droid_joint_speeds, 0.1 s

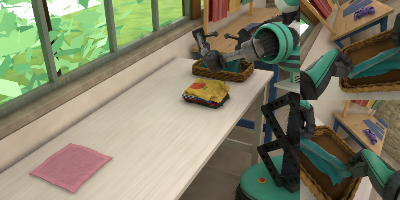R joints 101 10 -102 100 60 -99 135, 478 39 110, 9 10 -99, 75 -67 0, 0, tips 16 46 122, 22 57 126, 4 55 125, -12 49 121, -28 52 110. L joints 65 36 -45 76 77 -72 -19, 615 161 118, -9 -10 -99, -70 72 -1, 0, tips 17 -49 120, 22 -55 125, 3 -56 125, -13 -51 122, -27 -52 109. Torso joints 238. Base. Camera -1084 1428 880, 80 -39 -45, -47 -88 -7

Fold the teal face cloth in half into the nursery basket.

[0.06, -0.01, -0.03, 0.02, 0.05, 0.05, -0.03, 1.00, 0.000, 0.000, 0.000, 0.000, 0.000, 0.000, 0.000, 0.000, 0.000, 0.000, 0.000, 0.000, 0.000, 0.000, 0.000, -0.08, 0.12, 0.03, 0.18, -0.02, 0.02, 0.15, 1.00, 0.000, 0.000, 0.000, 0.000, 0.000, 0.000, 0.000, 0.000, 0.000, 0.000, 0.000, 0.000, 0.000, 0.000, 0.000, 0.000, 0.000, 0.000, 0.00]
